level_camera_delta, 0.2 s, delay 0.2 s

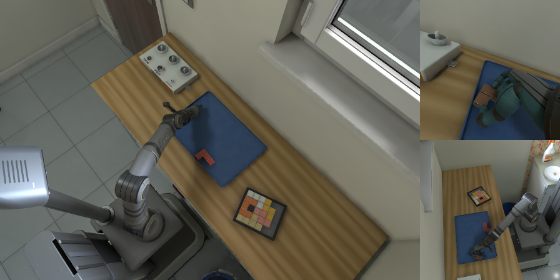R -90 1108 586, -19 90 40, 90 0 44, 29, tips 13 11 91, 13 68 91, 6 36 60. Base. Camera 1119, 0 93 37, 100 0 0

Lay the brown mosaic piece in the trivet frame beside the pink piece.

R500485499499502501485t500507498i501491498m500500497
